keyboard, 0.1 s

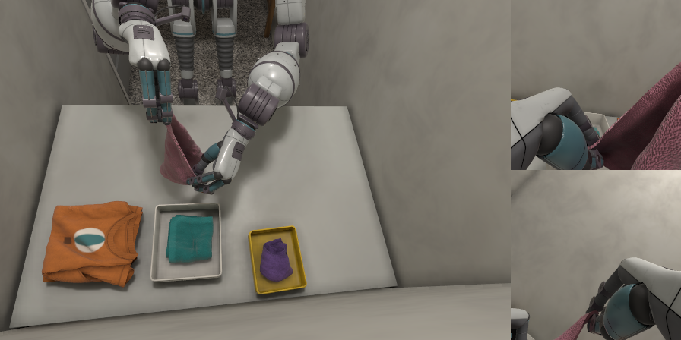R -129 468 329, 7 77 -64, 24 -64 -73, 0, tips 22 53 153, 32 68 155, 7 58 153. L -73 668 275, -72 67 -20, -18 9 98, 0, tips 17 -47 154, 27 -63 155, 6 -64 155. Base. Camera 822, 12 90 42, 99 -13 0

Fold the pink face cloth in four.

-
